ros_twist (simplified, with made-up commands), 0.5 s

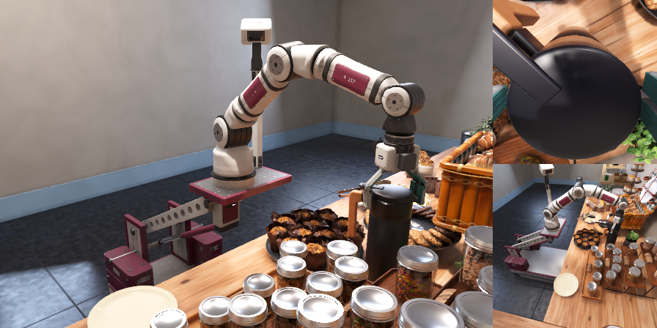R 939 -65 238, 0 0 -100, 47 88 0, 120. Camera 1335 -893 608, -70 65 -30, 68 73 -1

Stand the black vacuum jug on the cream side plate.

twist: {linear: {x: 0.000, y: 0.000, z: -0.019}, angular: {x: 0.00, y: -0.01, z: 0.00}}
gripper: {position: 0.080}
